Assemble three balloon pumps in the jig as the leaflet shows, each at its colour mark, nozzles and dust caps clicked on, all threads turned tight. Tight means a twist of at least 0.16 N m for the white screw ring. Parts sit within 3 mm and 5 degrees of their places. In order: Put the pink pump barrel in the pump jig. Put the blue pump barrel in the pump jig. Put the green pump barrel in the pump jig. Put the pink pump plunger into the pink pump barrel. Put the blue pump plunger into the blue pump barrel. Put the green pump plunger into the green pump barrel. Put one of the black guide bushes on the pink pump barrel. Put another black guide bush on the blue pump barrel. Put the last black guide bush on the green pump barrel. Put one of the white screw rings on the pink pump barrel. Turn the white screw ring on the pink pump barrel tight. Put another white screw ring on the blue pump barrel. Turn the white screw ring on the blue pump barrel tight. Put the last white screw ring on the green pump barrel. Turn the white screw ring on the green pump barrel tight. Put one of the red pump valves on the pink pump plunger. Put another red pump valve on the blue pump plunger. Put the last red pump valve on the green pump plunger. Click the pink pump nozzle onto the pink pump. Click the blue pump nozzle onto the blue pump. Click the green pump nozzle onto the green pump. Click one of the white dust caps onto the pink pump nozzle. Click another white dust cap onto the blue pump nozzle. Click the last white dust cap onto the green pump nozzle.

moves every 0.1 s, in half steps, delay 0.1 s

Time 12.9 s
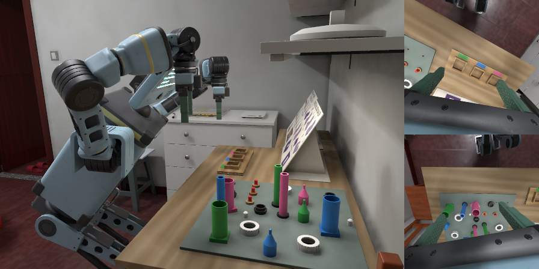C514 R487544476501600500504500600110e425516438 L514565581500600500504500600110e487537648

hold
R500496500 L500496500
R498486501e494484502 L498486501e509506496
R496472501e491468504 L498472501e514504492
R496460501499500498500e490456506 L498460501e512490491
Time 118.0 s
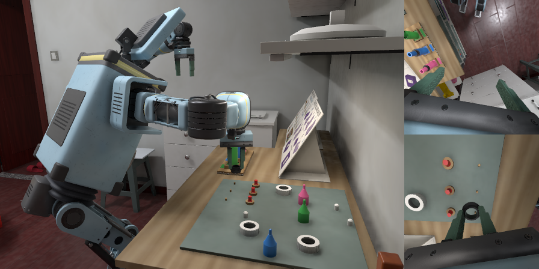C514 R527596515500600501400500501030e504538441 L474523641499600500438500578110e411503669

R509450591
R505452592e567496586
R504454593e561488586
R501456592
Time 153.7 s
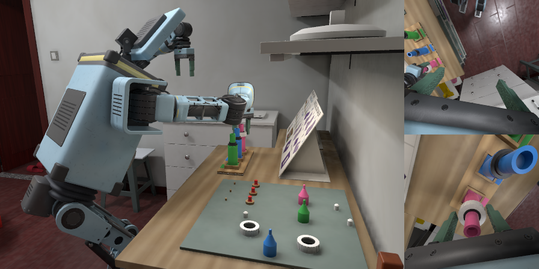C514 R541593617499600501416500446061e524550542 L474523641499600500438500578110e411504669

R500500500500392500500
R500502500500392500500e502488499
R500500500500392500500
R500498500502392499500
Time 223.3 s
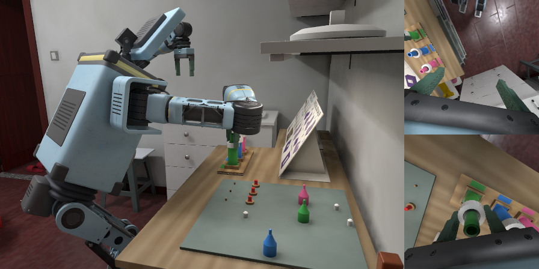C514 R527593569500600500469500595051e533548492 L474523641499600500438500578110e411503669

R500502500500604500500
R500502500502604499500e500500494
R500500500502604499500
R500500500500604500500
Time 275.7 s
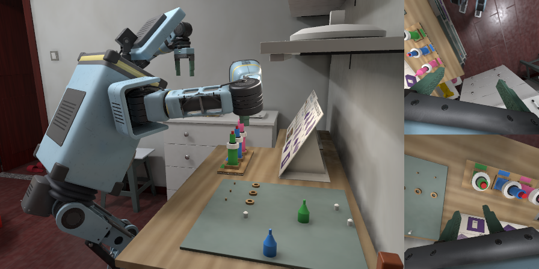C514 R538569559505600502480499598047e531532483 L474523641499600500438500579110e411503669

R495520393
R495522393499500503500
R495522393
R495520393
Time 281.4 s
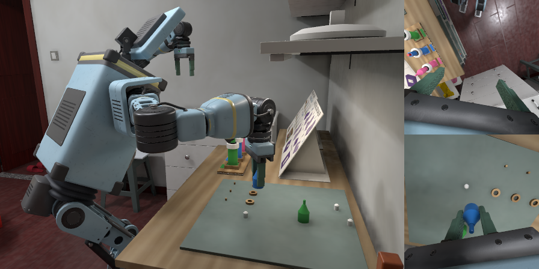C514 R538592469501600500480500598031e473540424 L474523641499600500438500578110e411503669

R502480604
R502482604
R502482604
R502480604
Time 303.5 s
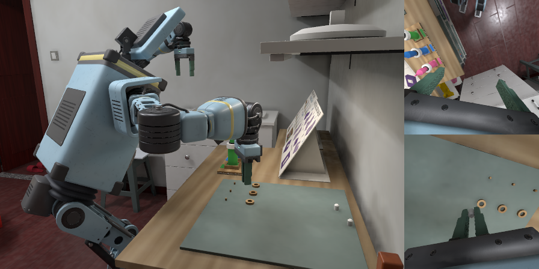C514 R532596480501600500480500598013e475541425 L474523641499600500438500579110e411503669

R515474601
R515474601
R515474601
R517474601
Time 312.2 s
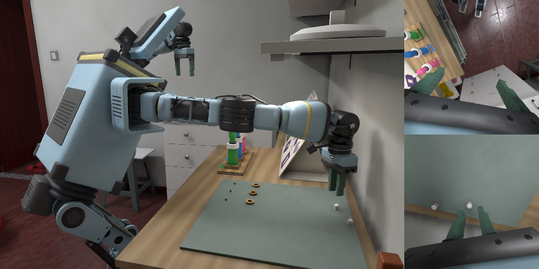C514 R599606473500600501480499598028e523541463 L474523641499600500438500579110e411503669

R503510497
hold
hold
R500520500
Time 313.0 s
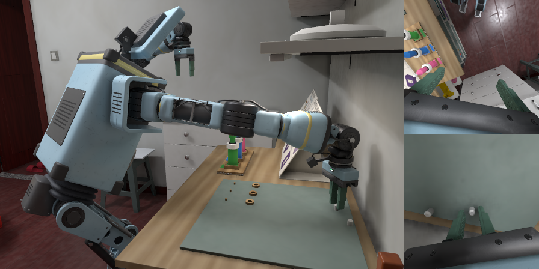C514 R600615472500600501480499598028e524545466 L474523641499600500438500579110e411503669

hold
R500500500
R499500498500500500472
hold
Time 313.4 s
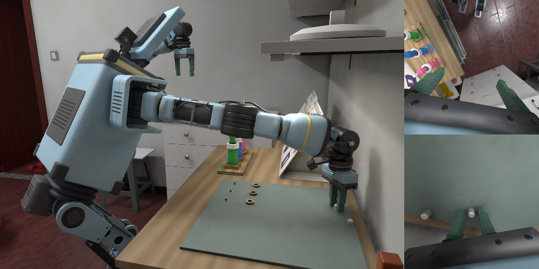C514 R600617472500600501480499598028e524546467 L474523641499600500438500579110e411503669

hold
hold
hold
hold
R498472505
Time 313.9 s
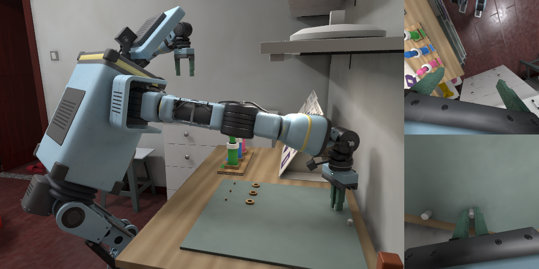C514 R600617472500600501480499598013e524546467 L474523641499600500438500578110e411503669

R494442511
R478430532
R462436557
R452450576
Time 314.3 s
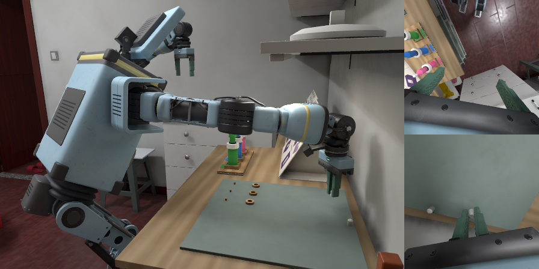C514 R596605477501600501480500598013e522542462 L474523641499600500438500578110e411503669

R447466585
R443476591
R443478591e495488491
R443478592
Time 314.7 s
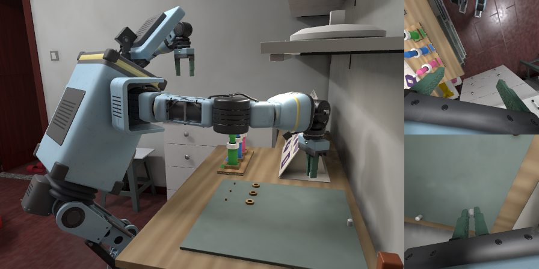C514 R584598495501600500480500598013e518539456 L474523641499600500438500578110e411503669

R443478592
R443480592
R443478592
R445474592
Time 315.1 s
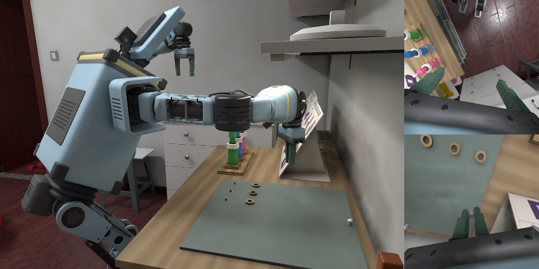C514 R572593515501600500480500598013e519538457 L474523641499600500438500578110e411503669

R447472591e525488537
R450470592e524484540
R452468591e528484551
R454466593
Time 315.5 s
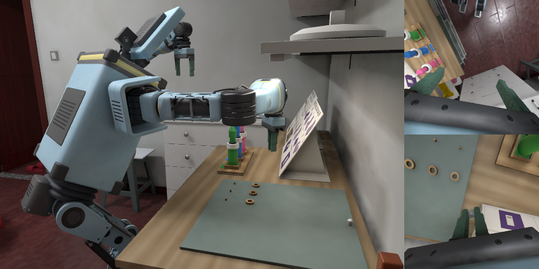C514 R560586535500600500480500598013e523535464 L474523641499600500438500578110e411503669

R456464592
R456462592
R459462593
R461460592e521476578
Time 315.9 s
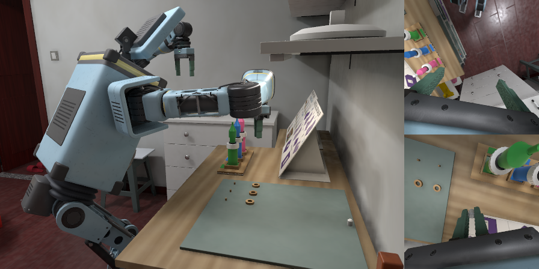C514 R550578554500600500480500598013e529532478 L474523641499600500438500579110e411503669

R463458593e515470582
R465456593e512472586
R465460593e507476590
R465460593e501474592
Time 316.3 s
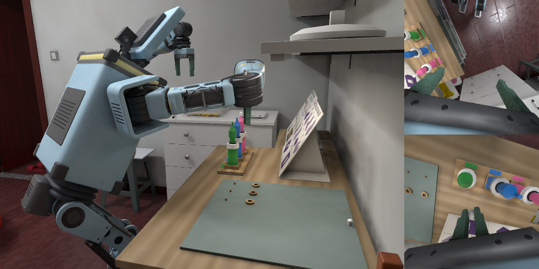C514 R541569575500600500480500598013e533527496 L474523641499600500438500578110e411503669

R465466588e496476589
R473478570
R484494547
R494502524
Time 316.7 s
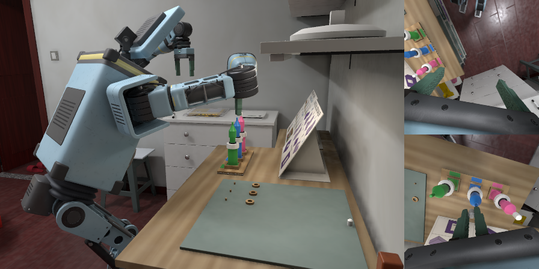C514 R534563591500600500480500598013e532522514 L474523641499600500438500578110e411503669

R498502507
hold
hold
hold
R498504501
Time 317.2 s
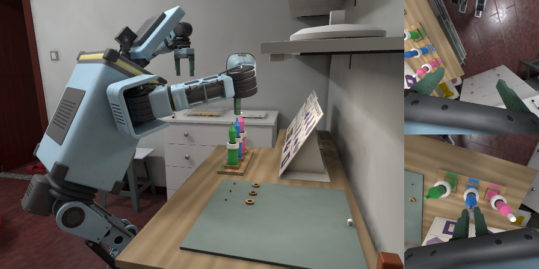C514 R534563593500600501480499598013e531522517 L474523641499600500438500579110e411503669

R497508499
R497510497
R497512497
R497512499
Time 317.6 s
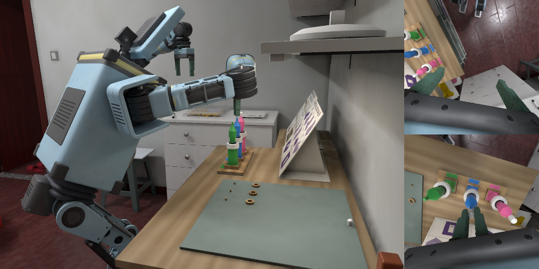C514 R533565593500600501480499598013e532523517 L474523641499600500438500579110e411503669

R500512500
R500510500
R500510500
R500512500
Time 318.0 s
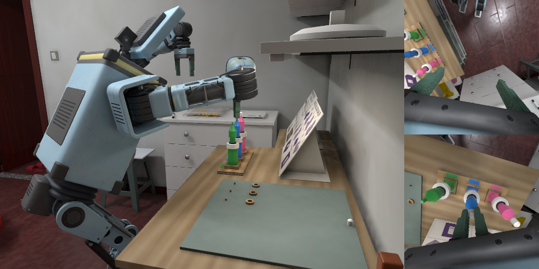C514 R533567593500600500480500598013e532524516 L474523641499600500438500578110e411503669

R500512500
R500512500
R500514500
R502510499
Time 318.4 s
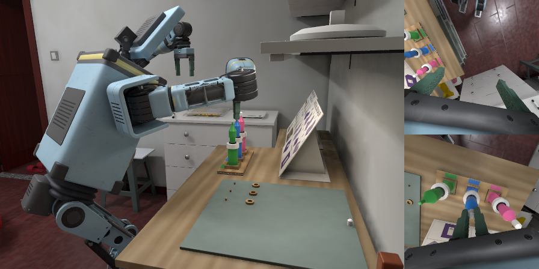C514 R533569593500600501480499598013e532525516 L474523641499600500438500578110e411503669

R502504499
R502500499
R500498500
hold
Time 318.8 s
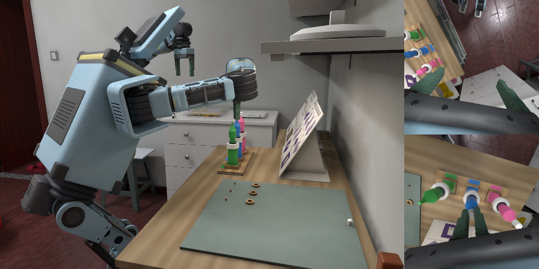C514 R533569593500600500480500598013e532525516 L474523641499600500438500579110e411503669

hold
hold
R500500500500500500515
hold
hold
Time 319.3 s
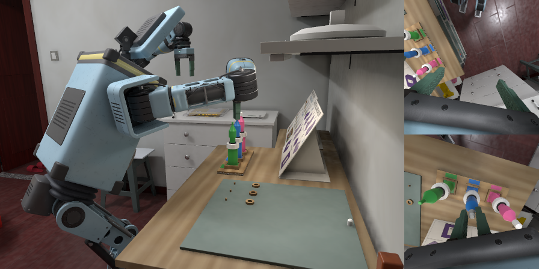C514 R533568593500600500480500598025e532525516 L474523641499600500438500578110e411503669

hold
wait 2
R502478493
R506460483
R513468456501500497500e500480455
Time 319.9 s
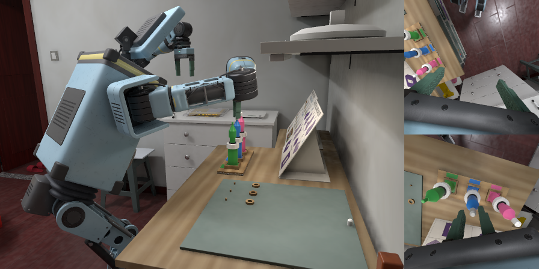C514 R534565592500600500480500598028e532524516 L474523641499600500438500579110e411503669

R520492428
R526512411501500497500
R528526406500500496500
R529536403
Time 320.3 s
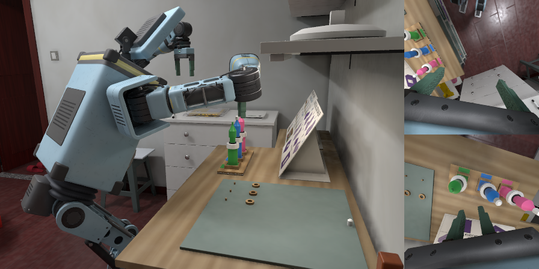C514 R538565576502600502480499598028e532523502 L474523641499600500438500579110e411503669

R529538403499500496500
R530538405500500496500e480520409
R531538407500500496500
R532536406
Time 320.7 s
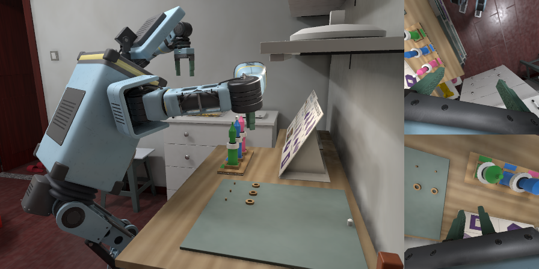C514 R545573556506600502480499598028e530529482 L474523641499600500438500579110e411503669

R534536405501500497500
R534534405500500496500
R534534405500500496500
R539532406500500496500
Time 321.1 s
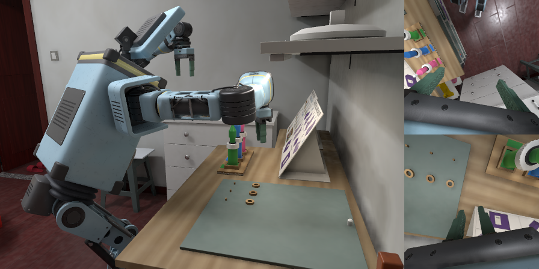C514 R553581535508600503480499598028e523534464 L474523641499600500438500579110e411503669

R541530405500500496500
R541526407500500496500
R544526408
R546524407500500496500
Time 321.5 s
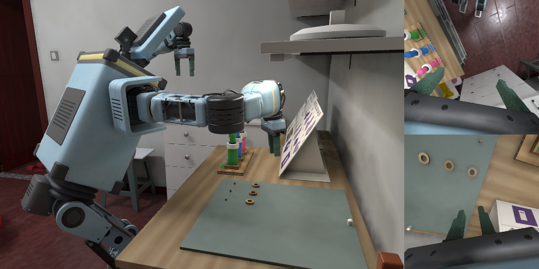C514 R563587515511599503480499598028e514537450 L474523641499600500438500579110e411503669

R546522407500500496500
R548518407500500496500
R550518406500500496500
R550518406500502496500
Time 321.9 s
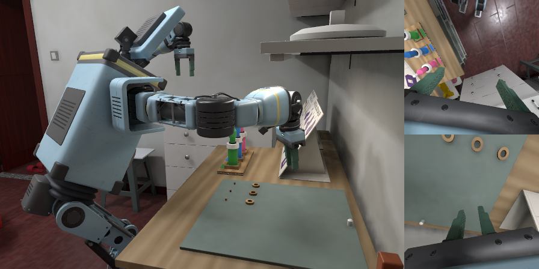C514 R573592495514599504479499598028e507538443 L474523641499600500438500579110e411503669

R550516406500502496500
R550514408500500496500
R550514408500500496500
R551516410498500494500
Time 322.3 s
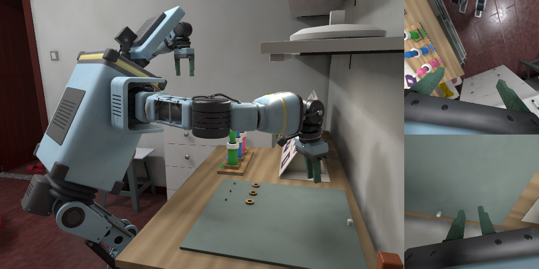C514 R585595475517598505480498598028e504538441 L474523641499600500438500578110e411503669

R551518410498500494500
R550526412500500496500
R546536420500500496500
R532542445
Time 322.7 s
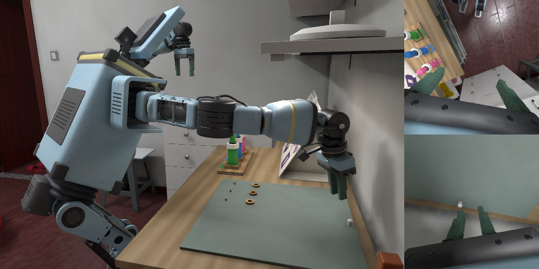C514 R596600455520598505480499598028e508539444 L474523641499600500438500579110e411503669

R518542469
R508528488
hold
hold
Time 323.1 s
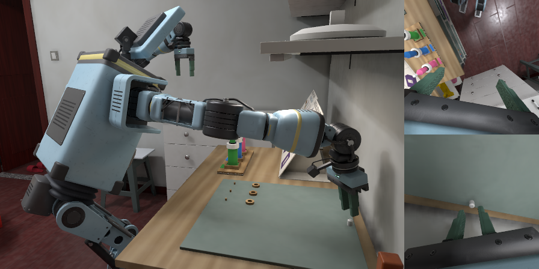C514 R599607449521598505480499598028e512541448 L474523641499600500438500578110e411503669

hold
hold
R503522501
R505540502
R506544504
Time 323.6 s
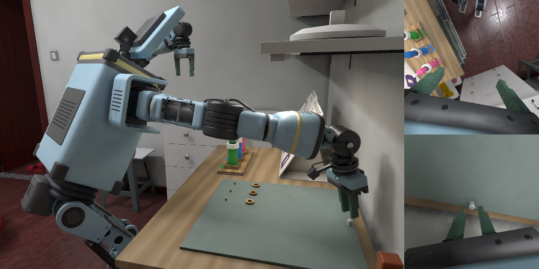C514 R600610449521598505480499598028e512541449 L474523641499600500438500579110e411503669

R505536502
R502520499
hold
hold
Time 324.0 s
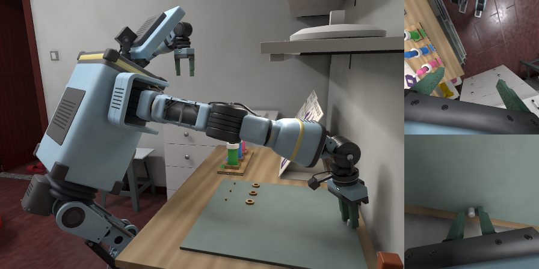C514 R601617450521598505480499598028e514544452 L474523641499600500438500579110e411503669

R500498500500500500472
hold
hold
hold
hold
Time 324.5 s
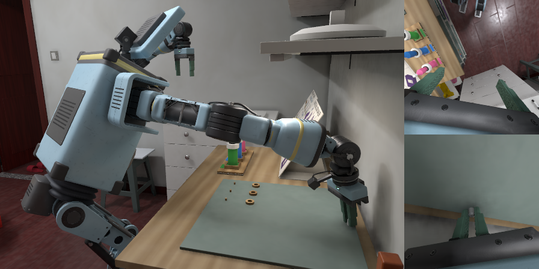C514 R601616450521598505480499598013e514544452 L474523641499600500438500579110e411503669

hold
R499472503
R494444511500498500500
R478430532500490500500
R461432556500482500500
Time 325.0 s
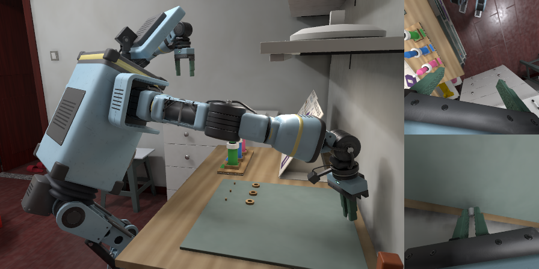C514 R600610451521598505479499598013e513542449 L474523641499600500438500578110e411503669

R449446573500478500500
R444464584501476502500
R440474589503474501500
R438478590503472501500
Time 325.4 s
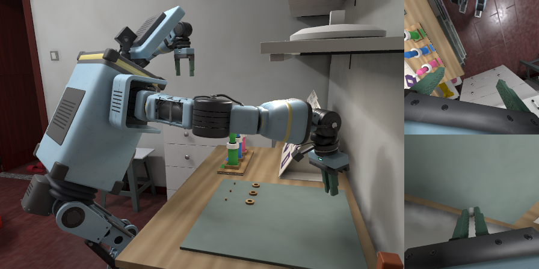C514 R590598465520598507465500594013e504538441 L474523641499600500438500578110e411503669

R438480590501472502500
R441478591501472502500
R441478591501472502500
R441478591501472502500e503506501
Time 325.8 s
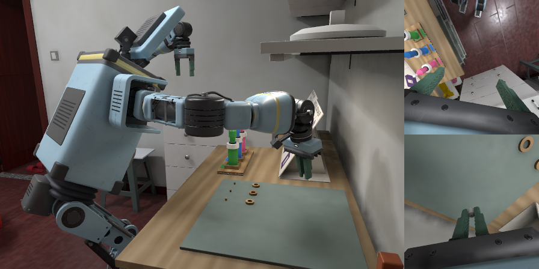C514 R576593484519598511446500584013e500536438 L474523641499600500438500578110e411503669

R439476592501472502500
R441474591501472502500
R443472592501472502500
R445472592501472502500
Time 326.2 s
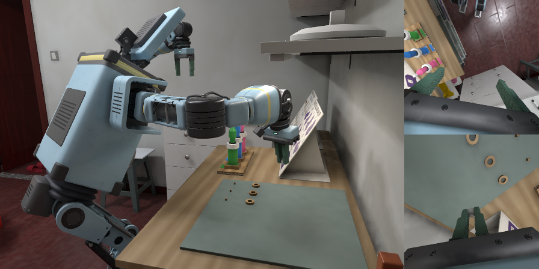C514 R563588503516598515430500571013e502537439 L474523641499600500438500578110e411503669

R447468591501472502500
R450466592500470500500e540500536
R450466592500470500500e546496542
R452464591500472500500e549494550
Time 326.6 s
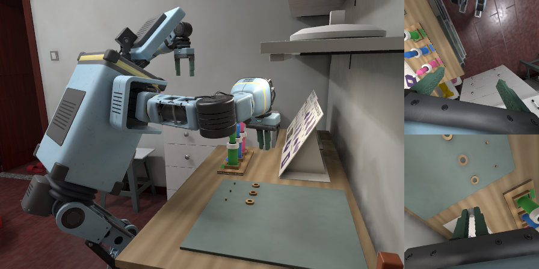C514 R551581523512598518416500555013e509537445 L474523641499600500438499579110e411503669

R452464591501472502500e553492559
R454462593501470502500e551492566
R456462592500470500500
R456462592500470500500
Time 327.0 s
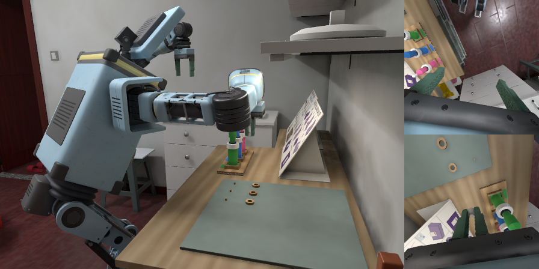C514 R540573543508598520406500535013e520536458 L474524641499600500438499578110e411503669

R456462592500470500500
R459466589500472500500
R466476573500478500500
R476486554503484501500
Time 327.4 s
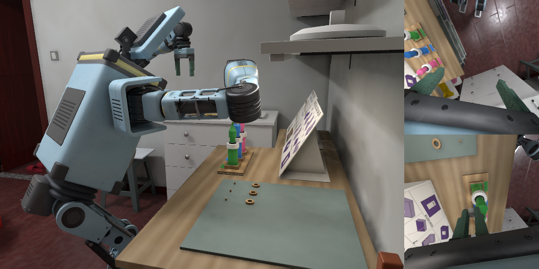C514 R530565562503598520401501514013e529533477 L474523641499600500438500578110e411503669

R487494528503490501500
hold
hold
hold
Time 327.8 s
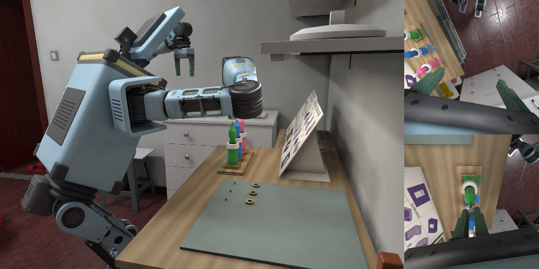C514 R527563569501598521400500505013e531533484 L474523641499600500438500579110e411503669

hold
R500504500
R499508498
R499512498
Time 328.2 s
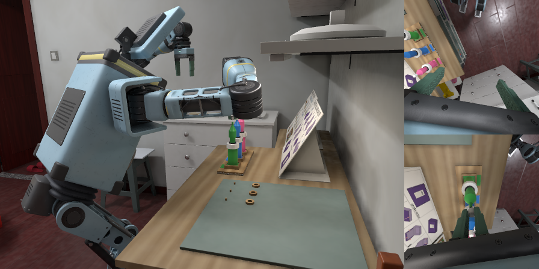C514 R527564569501598521400500506013e531533484 L474523641499600500438500579110e411503669

R499512498e498496494
R500512500
R500510500
R500512500
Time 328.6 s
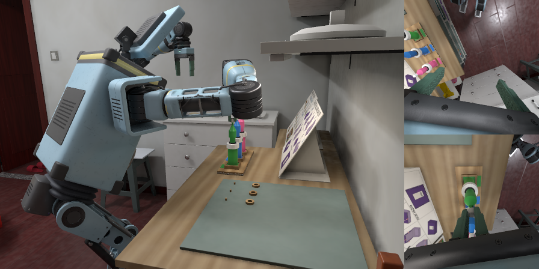C514 R527566569501598521400500506013e531533483 L474523641499600500438500579110e411502669

R500510500
R500510500
R500512500
R499512498
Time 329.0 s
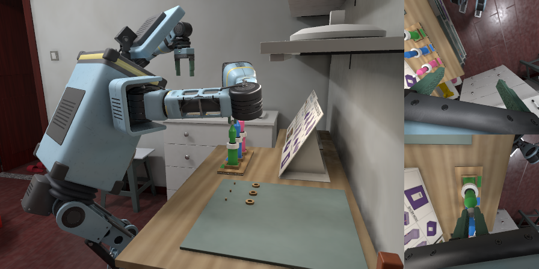C514 R527568569501598522400500506013e531534483 L474523641499600500438500578110e411503669

R499516498
R500510500
R500506500
R502500499
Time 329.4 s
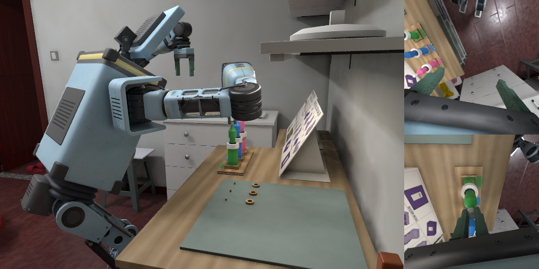C514 R527568569502598522400500506013e531534482 L474523641499600500438500579110e411503669

hold
R500500500
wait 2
R500500500500500500515
hold
